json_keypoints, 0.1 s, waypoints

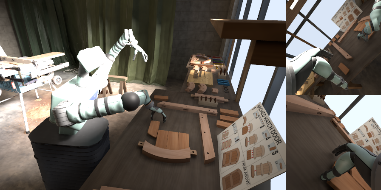R 557 82 20, 6 -1 -100, 99 -13 6, 71, tips 13 -3 105, 18 81 105, 3 81 105. L 397 391 347, 0 0 -100, -96 29 0, 81, tips 13 10 103, 18 -89 104, 3 -90 105. Base. Camera 529 -847 641, -7 90 -43, 100 9 1
{"right": {"points": [550.7, 83.5, 139.6, 512.3, 88.0, 17.2, 602.4, 75.7, 22.3], "thumb": [12.8, -2.7, 104.5], "index": [17.9, 80.8, 105.3], "middle": [3.2, 81.2, 105.3]}, "left": {"points": [397.5, 391.4, 466.6, 349.2, 406.0, 346.7, 445.5, 376.9, 346.5], "thumb": [12.7, 10.3, 103.3], "index": [17.8, -89.0, 104.3], "middle": [3.5, -89.5, 105.2]}, "base": [0.0, 0.0, 0.000]}

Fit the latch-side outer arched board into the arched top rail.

{"right": {"points": [559.4, 79.9, 146.1, 531.1, 83.5, 20.9, 620.8, 71.7, 33.6], "thumb": [12.6, -2.7, 104.5], "index": [17.9, 81.0, 105.3], "middle": [3.3, 81.4, 105.3]}, "left": {"points": [397.6, 390.7, 467.0, 349.3, 405.3, 347.1, 445.6, 376.2, 346.9]}, "base": [-0.5, -0.4, 0.000]}
